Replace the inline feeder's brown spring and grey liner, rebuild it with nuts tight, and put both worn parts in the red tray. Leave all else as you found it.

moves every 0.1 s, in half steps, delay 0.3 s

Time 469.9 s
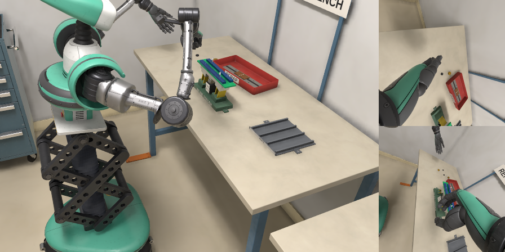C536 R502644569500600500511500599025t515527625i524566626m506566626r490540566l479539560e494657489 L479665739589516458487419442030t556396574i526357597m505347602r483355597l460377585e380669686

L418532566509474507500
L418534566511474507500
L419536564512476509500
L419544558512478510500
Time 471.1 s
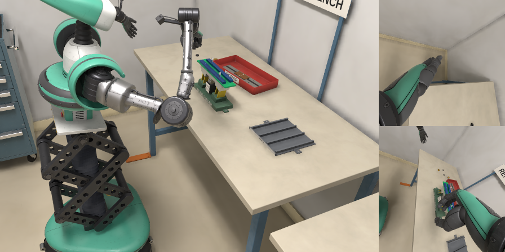C536 R502644569500600500511500599025t515527625i524566626m506566626r490540566l479539560e494657489 L430694776590542508534441427030t556396574i526357597m505347602r483355597l460377585e356674680

L445596501516496522500e478524474
L445596497516496520500
L446596492515498518500
L446596486514500516500
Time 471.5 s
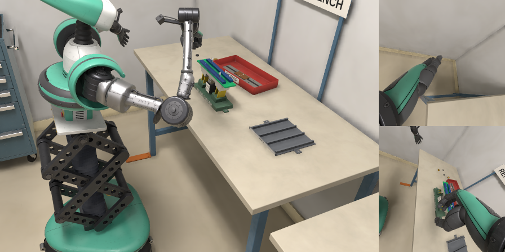C536 R502644569500600500511500599025t515527625i524566626m506566626r490540566l479539560e494657489 L419714779581555518546457422030t556396574i526357597m505347602r483355597l460377585e352680675

L446596480511502513500
L447596471508502510500e481528466
L451594465506502504500e481524466
L454592457502502499500
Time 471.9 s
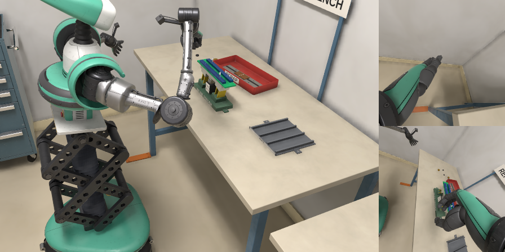C536 R502644569500600500511500599025t515527625i524566626m506566626r490540566l479539560e494657489 L407734777574562525551472419030t556396574i526357597m505347602r483355597l460377585e348687669

L459592451496500495500
L469592445492496490500
L482592439486494486500
L493590430482490481500
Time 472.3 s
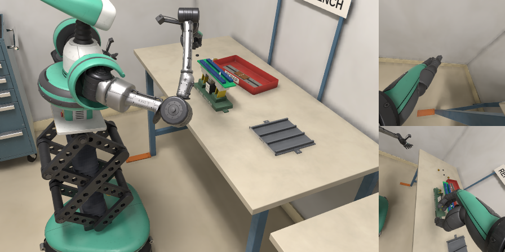C536 R502643569500600500511500599025t515527625i524566626m506566626r490540566l479539560e494657489 L397754769573563525550475417030t556396574i526357597m505347602r483355597l460377585e344692662

L499586428480488480500
L504584424479486478500e502526465
L510580422478484476500e504526464
L511578419477482477500e505528462
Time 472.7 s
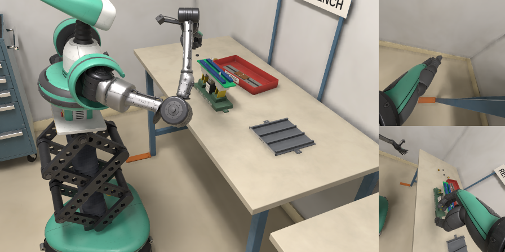C536 R502644569500600500511500599025t515527625i524566626m506566626r490540566l479539560e494657489 L394773756579557523551461423030t556396574i526357597m505347602r483355597l460377585e343698655

L513574420477480477500e510528462
L514566422478480476500e510524462
L515558424479478478500e508520465
L514552427477478479500
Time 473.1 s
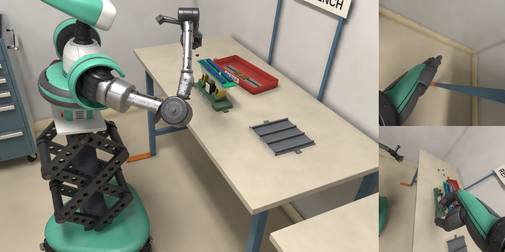C536 R502644569500600500511500599025t515527625i524566626m506566626r490540566l479539560e494657489 L396789740585547525551442437030t556396574i526357597m505347602r483355597l460377585e344703647

L512548429478478480500
L514548429480478480500
L517548430480478480500
L516546432478476480500
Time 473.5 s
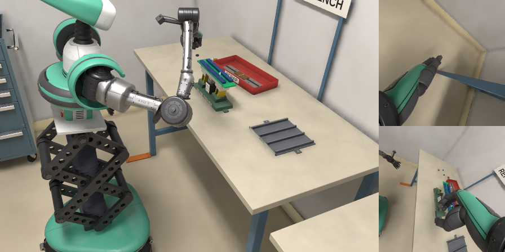C536 R502643569500600500511500599025t515527625i524566626m506566626r490540566l479539560e494657489 L398801725587538532549425455030t556396574i526357597m505347602r483355597l460377585e346708640

L516540434478476480500
L520534437479474482500
L521530441479474482500
L522528443479474484500
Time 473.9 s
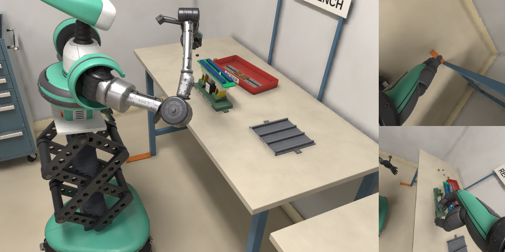C536 R502644569500600500511500599025t515527625i524566626m506566626r490540566l479539560e494657489 L402810711586531542543413475030t556396574i526357597m505347602r483355597l460377585e350713631

L522528443479474484500
L522526443479474484500
L520526444479474482500
L518522451482478485500
